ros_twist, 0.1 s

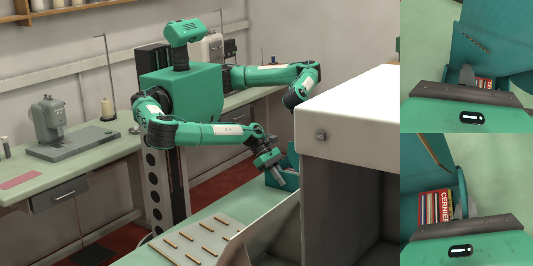R 651 -136 836, 64 0 -76, -1 -100 -1, 9. L 706 45 928, 64 -12 -76, -1 -99 15, 0. Base. Camera 1647 -1607 1650, -65 69 -32, 74 66 -8

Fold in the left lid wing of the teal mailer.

right_twist: {linear: {x: 0.000, y: 0.000, z: 0.000}, angular: {x: 0.00, y: 0.00, z: 0.00}}
right_gripper: {position: 0.000}
left_twist: {linear: {x: -0.205, y: -0.001, z: 0.041}, angular: {x: 0.16, y: 0.68, z: -0.03}}
left_gripper: {position: 0.000}
cmd_vel: {linear: {x: 0.000, y: 0.000}, angular: {z: 0.00}}
